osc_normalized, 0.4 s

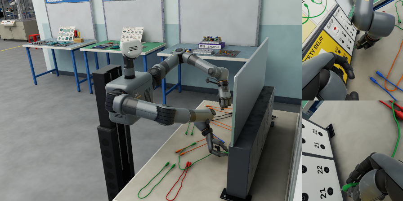R 624 7 63, 95 6 -30, -18 -69 -70, 0, tips 16 41 123, 25 62 126, 6 48 123, -14 43 56. L 525 276 190, 0 0 -100, -52 85 0, 15, tips 18 -25 108, 26 -68 109, 6 -44 75, -13 -40 67. Base. Camera 919 -1281 921, -46 80 -39, 88 47 -6

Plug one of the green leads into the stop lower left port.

[0.170, -0.043, 0.005, 0.002, -0.052, 0.042, 1.00, 0.000, 0.000, 0.000, 0.000, 0.000, 0.000, 0.000, 0.000, 0.000, 0.000, 0.000, 0.000, 0.000, 0.000, 0.000, 0.000, 0.000, 0.000, 0.69, 0.000, 0.000, 0.000, 0.000, 0.000, 0.000, 0.000, 0.000, 0.000, 0.000, 0.000, 0.000, 0.000, 0.000, 0.000]
